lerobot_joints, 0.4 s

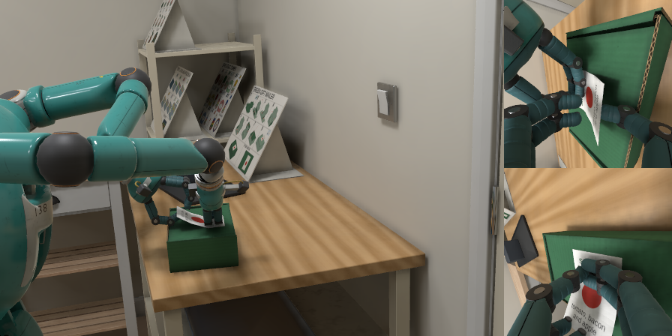R joints 91 52 -83 80 -50 54 -62, 537 -49 87, -2 65 -76, 5 -76 -65, 0, tips 0 -8 146, 12 0 145, -12 0 145. L joints 109 23 -94 109 -130 89 -62, 478 -54 105, 75 5 -66, -66 -2 -75, 18, tips 0 20 130, 12 -15 130, -12 -15 130. Torso joints 479. Base. Camera 592 -1383 539, 3 97 -25, 100 -5 -6
{"right_j1.pos": 90.6, "right_j2.pos": 52.3, "right_j3.pos": -83.0, "right_j4.pos": 79.7, "right_j5.pos": -50.0, "right_j6.pos": 54.2, "right_j7.pos": -62.2, "right_grip.pos": 0, "right_thumb_x.pos": 0.0, "right_thumb_y.pos": -7.8, "right_thumb_z.pos": 145.8, "right_index_x.pos": 11.5, "right_index_y.pos": -0.1, "right_index_z.pos": 145.2, "right_middle_x.pos": -11.5, "right_middle_y.pos": 0.2, "right_middle_z.pos": 145.1, "left_j1.pos": 109.2, "left_j2.pos": 23.4, "left_j3.pos": -93.7, "left_j4.pos": 108.7, "left_j5.pos": -130.2, "left_j6.pos": 88.7, "left_j7.pos": -62.0, "left_grip.pos": 14, "left_thumb_x.pos": 0.0, "left_thumb_y.pos": 20.2, "left_thumb_z.pos": 129.6, "left_index_x.pos": 11.5, "left_index_y.pos": -14.8, "left_index_z.pos": 130.2, "left_middle_x.pos": -11.5, "left_middle_y.pos": -14.6, "left_middle_z.pos": 130.2, "t1.pos": 479.4, "forward.pos": 0.0, "left.pos": 0.0, "turn_left.pos": 0.0}

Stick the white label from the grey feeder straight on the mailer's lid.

{"right_j1.pos": 89.9, "right_j2.pos": 51.9, "right_j3.pos": -82.9, "right_j4.pos": 79.4, "right_j5.pos": -49.9, "right_j6.pos": 54.0, "right_j7.pos": -62.9, "right_grip.pos": 0, "right_thumb_x.pos": 0.0, "right_thumb_y.pos": -4.4, "right_thumb_z.pos": 144.5, "right_index_x.pos": 11.5, "right_index_y.pos": 2.4, "right_index_z.pos": 145.7, "right_middle_x.pos": -11.5, "right_middle_y.pos": 2.5, "right_middle_z.pos": 145.7, "left_j1.pos": 108.6, "left_j2.pos": 25.4, "left_j3.pos": -89.6, "left_j4.pos": 105.1, "left_j5.pos": -120.5, "left_j6.pos": 85.0, "left_j7.pos": -69.2, "left_grip.pos": 12, "left_thumb_x.pos": 0.0, "left_thumb_y.pos": 17.6, "left_thumb_z.pos": 128.6, "left_index_x.pos": 11.5, "left_index_y.pos": -14.9, "left_index_z.pos": 130.2, "left_middle_x.pos": -11.5, "left_middle_y.pos": -14.7, "left_middle_z.pos": 130.1, "t1.pos": 478.7, "forward.pos": -0.1, "left.pos": -0.2, "turn_left.pos": 0.0}
